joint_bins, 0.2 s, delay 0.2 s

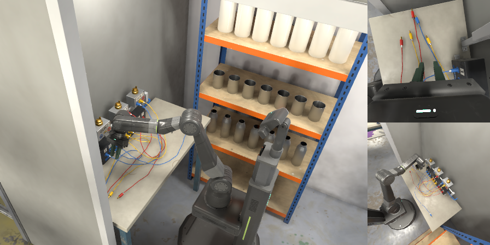R joints -22 33 58 20 79 -65, 604 230 946, 4 37 -93, 100 -9 0, 24. Torso joints 265. Base. Camera -249 1150 2256, 33 -68 -66, -88 -47 4

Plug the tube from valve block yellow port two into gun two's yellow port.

120 141 121 132 129 108 56 128 128 128 128
